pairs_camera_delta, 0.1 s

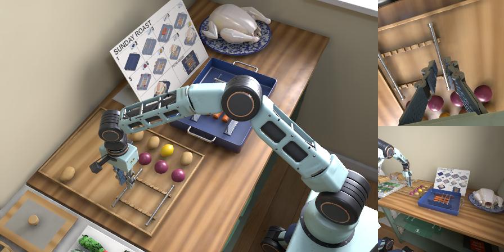R -201 176 1256, 1 63 78, -86 -39 32, 19. Base. Camera 1148, 0 -63 -78

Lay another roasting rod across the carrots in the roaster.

position x=+0 y=+12 z=+15 rotation rx=+0.0 ry=-0.1 rz=+0.1 | base forward=+0 left=+0 turn_left=+0.0
